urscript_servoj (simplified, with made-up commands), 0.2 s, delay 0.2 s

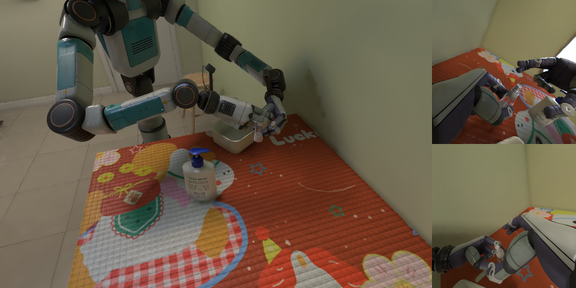R joints 41 45 -41 105 40 -40 81, 622 -117 939, 27 75 -60, 96 -28 8, 87, tips 15 -5 122, 24 99 121, 7 95 123, -8 32 78, -18 32 70. L joints 58 16 -60 56 116 -40 5, 633 -95 872, -34 -86 -39, -94 34 6, 21, tips 15 -29 122, 24 -64 122, 7 -65 122, -8 -29 64, -17 -31 56. Torso joints 378. Camera 834 -674 1319, -42 64 -64, 86 51 -6
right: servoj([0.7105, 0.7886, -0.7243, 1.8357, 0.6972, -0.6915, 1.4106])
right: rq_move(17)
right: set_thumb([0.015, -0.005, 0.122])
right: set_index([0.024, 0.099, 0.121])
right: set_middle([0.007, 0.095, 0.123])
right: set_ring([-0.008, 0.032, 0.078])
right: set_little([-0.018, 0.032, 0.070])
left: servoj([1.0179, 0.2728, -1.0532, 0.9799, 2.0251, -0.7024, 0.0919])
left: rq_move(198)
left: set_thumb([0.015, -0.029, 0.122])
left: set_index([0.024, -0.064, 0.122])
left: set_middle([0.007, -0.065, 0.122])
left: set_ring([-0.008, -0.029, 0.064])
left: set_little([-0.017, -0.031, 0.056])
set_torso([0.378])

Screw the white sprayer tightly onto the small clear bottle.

right: servoj([0.8926, 0.8640, -0.9281, 1.7024, 1.1945, -0.5041, 0.8529])
right: rq_move(101)
right: set_thumb([0.015, 0.012, 0.122])
right: set_index([0.024, 0.081, 0.123])
right: set_middle([0.006, 0.079, 0.123])
right: set_ring([-0.008, 0.031, 0.078])
left: servoj([1.0179, 0.2725, -1.0529, 0.9789, 2.0256, -0.7031, 0.0911])
left: rq_move(239)
left: set_thumb([0.019, -0.055, 0.110])
left: set_index([0.021, -0.050, 0.118])
left: set_middle([0.005, -0.053, 0.117])
left: set_ring([-0.008, -0.029, 0.063])
left: set_little([-0.016, -0.031, 0.057])
